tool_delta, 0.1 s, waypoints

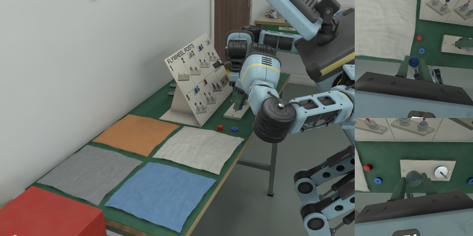R 214 643 1413, 0 100 2, 22 -1 98, 41. L 198 587 1225, -25 95 17, 55 0 84, 25. Base. Camera 721, -2 46 89, 100 4 0

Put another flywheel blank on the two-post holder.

R500500503500500500494 L500500500500501500495 B500500500
